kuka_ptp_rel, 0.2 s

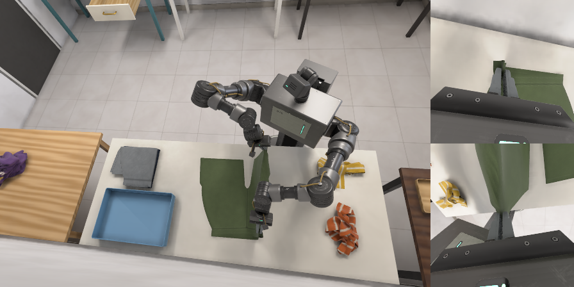R joints 130 21 -98 131 -47 35 9, 311 -47 1051, -21 24 -95, 41 -86 -30, 4. L joints 106 8 -113 81 -76 -14 9, 679 149 924, 50 24 -83, 44 -90 1, 7. Torso joints 649. Base. Camera 818 167 2270, -28 -34 -90, -57 81 -12

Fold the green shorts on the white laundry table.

R: PTP_REL {A1 -0.24, A2 -2.24, A3 0.59, A4 -1.18, A5 0.13, A6 0.20, A7 -0.91}
R: GRIP(1.9)
L: PTP_REL {A1 0.42, A2 3.13, A3 0.22, A4 4.20, A5 -1.42, A6 -0.97, A7 2.94}
L: GRIP(5.4)
SET_base({forward 3.5, left -0.1, turn_left -2.10})
